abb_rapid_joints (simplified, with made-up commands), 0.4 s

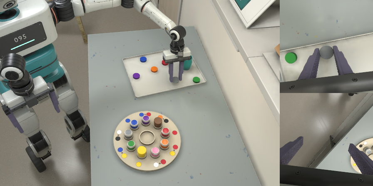R joints 115 25 -94 87 -68 98 -118, 466 -100 313, 0 0 -100, 0 100 0, 128. L joints 90 76 -108 67 -76 65 -38, 474 587 65, 19 -8 -98, -43 -90 -1, 38. Torso joints 377. Camera 1108 -157 1123, -49 39 -78, 62 79 1
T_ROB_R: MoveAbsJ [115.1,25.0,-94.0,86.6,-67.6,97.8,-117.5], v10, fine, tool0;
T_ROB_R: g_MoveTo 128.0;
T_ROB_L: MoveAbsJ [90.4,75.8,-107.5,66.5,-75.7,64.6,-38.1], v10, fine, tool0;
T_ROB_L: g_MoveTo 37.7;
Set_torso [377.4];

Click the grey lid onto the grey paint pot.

T_ROB_R: MoveAbsJ [115.2,25.0,-94.3,86.8,-67.5,97.6,-117.5], v10, fine, tool0;
T_ROB_L: MoveAbsJ [94.9,72.2,-109.7,79.7,-81.3,64.4,-22.9], v300, fine, tool0;
T_ROB_L: g_MoveTo 31.8;
Set_torso [378.2];
